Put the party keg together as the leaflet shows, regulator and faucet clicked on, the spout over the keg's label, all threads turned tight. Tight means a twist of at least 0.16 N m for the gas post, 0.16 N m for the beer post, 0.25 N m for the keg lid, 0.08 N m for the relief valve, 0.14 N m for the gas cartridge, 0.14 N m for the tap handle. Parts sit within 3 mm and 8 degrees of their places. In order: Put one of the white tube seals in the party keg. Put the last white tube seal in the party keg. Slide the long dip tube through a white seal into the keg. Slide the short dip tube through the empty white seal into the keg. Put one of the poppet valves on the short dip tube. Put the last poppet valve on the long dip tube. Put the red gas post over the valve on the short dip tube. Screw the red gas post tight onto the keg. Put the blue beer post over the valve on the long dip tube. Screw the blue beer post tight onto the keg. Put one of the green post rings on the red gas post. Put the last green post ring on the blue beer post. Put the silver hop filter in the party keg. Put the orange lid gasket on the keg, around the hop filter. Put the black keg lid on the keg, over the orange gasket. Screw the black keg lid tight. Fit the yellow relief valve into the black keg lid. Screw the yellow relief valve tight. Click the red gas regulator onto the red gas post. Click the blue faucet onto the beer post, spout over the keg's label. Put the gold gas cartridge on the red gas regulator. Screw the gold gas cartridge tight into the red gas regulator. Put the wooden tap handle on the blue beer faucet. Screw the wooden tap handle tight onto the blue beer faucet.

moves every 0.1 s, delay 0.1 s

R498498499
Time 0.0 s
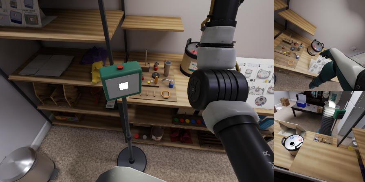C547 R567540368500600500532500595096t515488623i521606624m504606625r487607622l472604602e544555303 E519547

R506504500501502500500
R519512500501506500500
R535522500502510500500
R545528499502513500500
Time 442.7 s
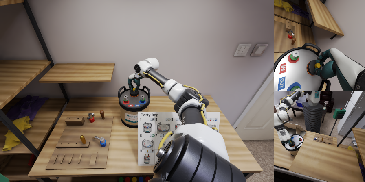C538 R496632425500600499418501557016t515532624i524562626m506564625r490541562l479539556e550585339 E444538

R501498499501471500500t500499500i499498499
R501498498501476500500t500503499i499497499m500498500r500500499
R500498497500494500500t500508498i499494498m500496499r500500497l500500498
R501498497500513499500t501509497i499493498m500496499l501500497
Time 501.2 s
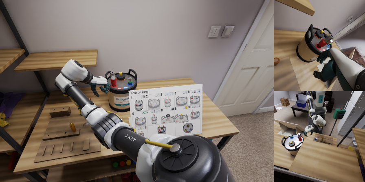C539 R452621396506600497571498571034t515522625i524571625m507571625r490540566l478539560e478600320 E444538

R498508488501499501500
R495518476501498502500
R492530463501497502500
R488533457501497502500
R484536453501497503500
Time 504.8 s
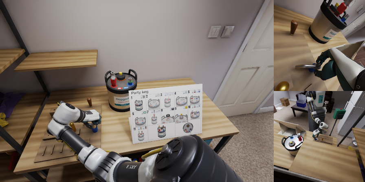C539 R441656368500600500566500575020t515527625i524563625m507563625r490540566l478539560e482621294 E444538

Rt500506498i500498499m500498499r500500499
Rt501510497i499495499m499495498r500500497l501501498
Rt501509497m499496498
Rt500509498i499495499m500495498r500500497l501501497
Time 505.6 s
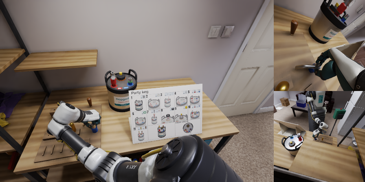C539 R441656368500600500566500575017t515529624i524562625m507561625r490540562l479540556e482621294 E444538

Rt501509498r500501497l500500498
R500492499500499500500
R501480500500497500500r500501497l500501498
R502470502500492500500
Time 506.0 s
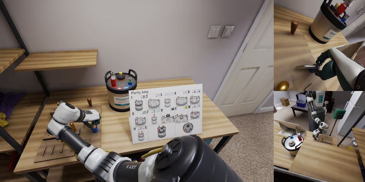C539 R441655368500600500565500576017t515529624i524562625m507561625r490541558l479540553e482621294 E444538

R505465504501486500500
R508466506500481500500t501510497i499494498r500501499l500501499
R510467509500479500500t501512497m499494498l500501499
R511470511500478500500t501513497i499493498r499501499
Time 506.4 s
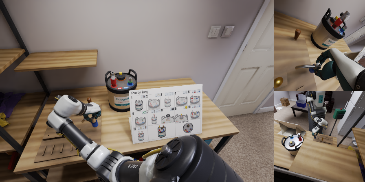C539 R443643370500600500549500587017t515529624i524562625m507561625r490542557l478541552e484622295 E444538

R512472513500478500500r499501499
R514471514500478500500
R515471516501479500500
R516472516501479500500
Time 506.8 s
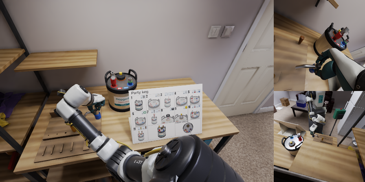C539 R448633376500600500522500598017t515530624i524562625m506561625r490542556l478542551e491623301 E444538

R517473516500479500500
R517472517500478501500
R518473518500479501500
R519473520500479500500
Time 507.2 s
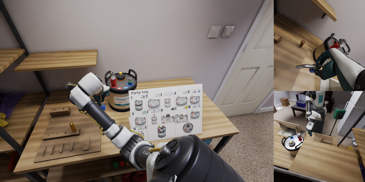C539 R454623383500600500494500600017t515530625i524562625m506561625r490542556l478542551e502621312 E444538

R520473520500479500500
R520472521500478500500
R520472521500478500500
R521472522500478500500
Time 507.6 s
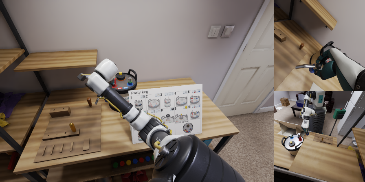C539 R461614391500600500466500594017t515530625i524562625m506561625r490542556l478542551e519613326 E444538

R522473522500479501500
R522473523500479501500
R523472524500479501500
R523473525500479501500
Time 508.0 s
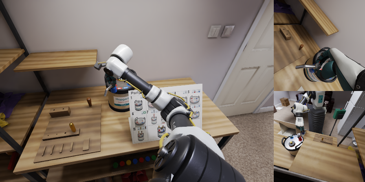C539 R469604400501600500441500581017t515530625i524562625m506561625r490542556l478542551e540595337 E444538

R525472526500479501500
R525473527500479501500
R526474528500479500500
R526478528500478500500
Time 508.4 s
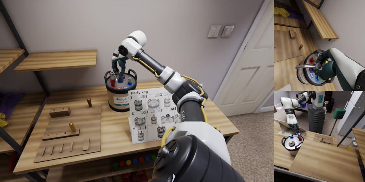C539 R480593412500600500419500558017t515530625i524562625m506561625r490542556l478542551e548577343 E444538

R527482529500478500500
R524492525500479500500
R520504520500480500500
R513514512501484499500
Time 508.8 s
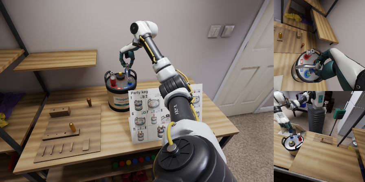C539 R489590422499600500407499537017t515530625i524561625m506561625r490542556l478542551e537575346 E444538

R507519504501491499500
R503516499501496499500
hold
hold
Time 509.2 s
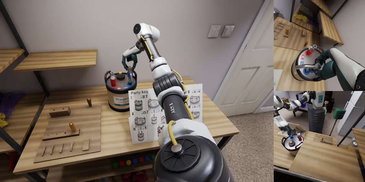C539 R491597425500600500403500525017t515530625i524561625m506561625r490542556l478542551e531574347 E444538

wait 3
R500498497
R500498496
hold
hold
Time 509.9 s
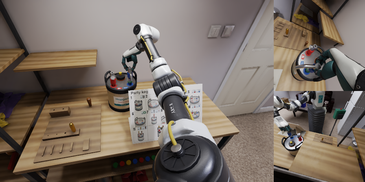C539 R491597424500600500403500525017t515530625i524561625m506561625r490542556l478542551e531574347 E444538

hold
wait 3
R501498498499500500500
R501500498497499501500i498492498r500501500
R501501499495499501500
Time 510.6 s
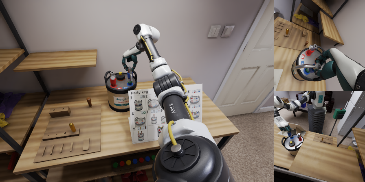C539 R491597425500600499403500525017t515530625i524561625m506561625r490542556l478542551e531574347 E444538

R500502499494498501500
R499501498495498501500
R499500496
R501500496
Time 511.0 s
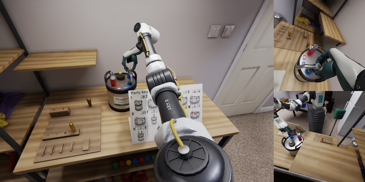C539 R491598425498600492403500523017t515529625i523561626m506561625r490543556l478542551e523569348 E444538

R501500496
R501501497
R500502497
R500503496
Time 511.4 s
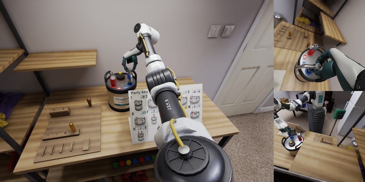C539 R491599425498600492403500523017t515529625i523561626m506561625r490543556l478542551e523569349 E444538

R500504496
R501503497
R501502497
R501503496
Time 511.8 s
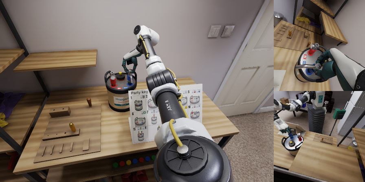C539 R491602425498600492403500523017t515529625i523561626m506561625r490543556l478542551e524570348 E444538

R501503496
R501503497
R500502497
R500502497
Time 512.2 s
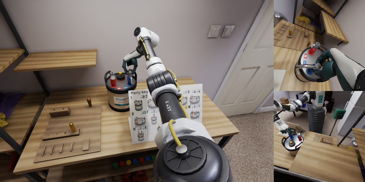C539 R491604425498600492403500523017t515529625i523561626m506561625r490543556l478542551e524571348 E444538

R500502496
R501502496
Rt500512496i499492497m501495498
R500498497
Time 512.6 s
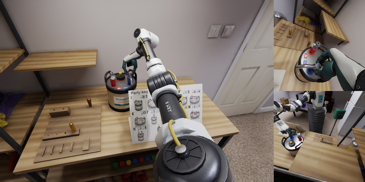C539 R491605425498600492403500523017t515529625i523561626m506561625r490543556l478542551e525572348 E444538

hold
hold
R501498497
hold
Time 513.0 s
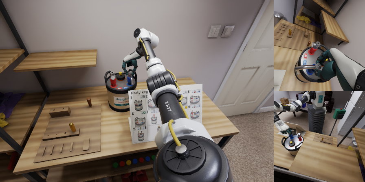C539 R491605425498600492403500523017t514529624i524560625m507561625r490543556l478542551e524572348 E444538

hold
R501498497500501500500
R501498497500503500500
R501498497500505500500
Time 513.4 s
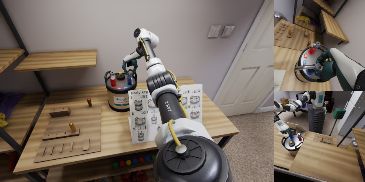C539 R491605425498600492403500523017t514529624i524560625m507561625r490543556l478542551e524572348 E444538

R501498496
R501498496500502500500t502513497i499494498
hold
hold
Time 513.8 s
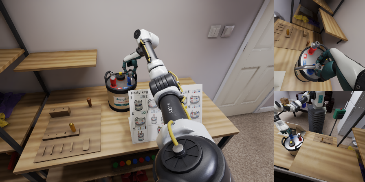C539 R491605425498600492404500528017t514529624i524560625m507561625r490543556l478542551e527574348 E444538

R500500497t503516496i498492497m499494498
R501502497t504525491i498487495m499490495
R501504497t504527490i497486494m499488495
R501505497t504528489i497485494m499487494
